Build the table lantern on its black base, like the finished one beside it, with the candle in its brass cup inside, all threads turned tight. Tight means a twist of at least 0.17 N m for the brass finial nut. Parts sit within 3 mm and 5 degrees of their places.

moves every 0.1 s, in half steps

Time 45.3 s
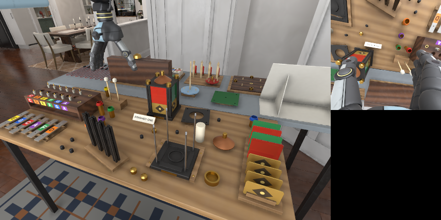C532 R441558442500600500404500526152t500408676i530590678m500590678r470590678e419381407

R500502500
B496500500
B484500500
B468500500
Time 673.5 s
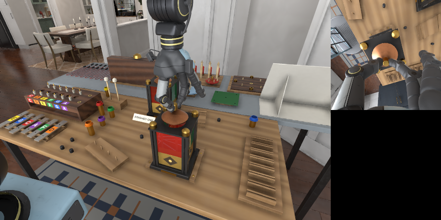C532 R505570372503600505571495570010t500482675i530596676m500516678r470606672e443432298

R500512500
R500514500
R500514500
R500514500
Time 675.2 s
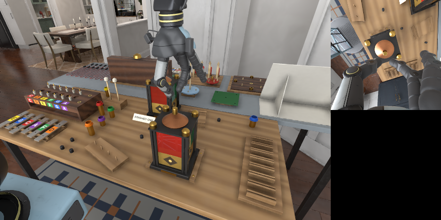C532 R505553372503600505571494570022t500476675i530602673m500521678r470609669e434430295

R500410500t500488501i500520487m500512500r500511492
R500450500t500487501i500515489m500512500r500510492
Ri500510492r500505496
R500502500t500495500r500505496
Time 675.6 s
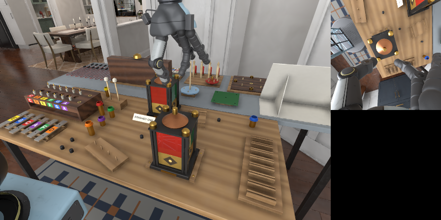C532 R505544372503600505571494570045t500464676i530621660m500533678r470618663e428429293

Ri500503497m500502500r500505496
Ri500502498r500505495
hold
Rr500504496
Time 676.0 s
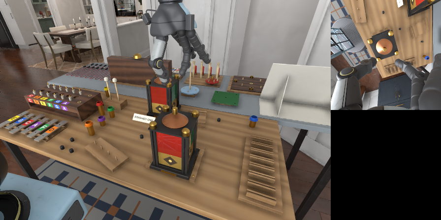C532 R505544372503600505571495570049t500463676i530624657m500535678r470620661e428429293

hold
Rr500505496
Rr500505496
hold
Rr500501499
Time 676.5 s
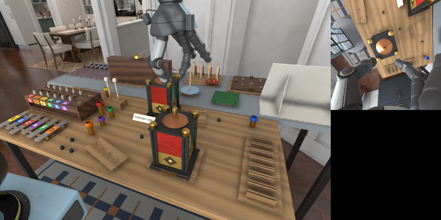C532 R505544372503600505571495570049t500463676i530625657m500535678r470624658e428429293

Rr500501499
hold
hold
hold
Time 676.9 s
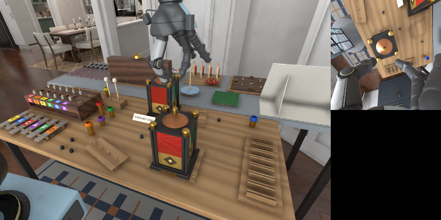C532 R505544372503600505571495570049t500463676i530625657m500535678r470623658e428429293

done
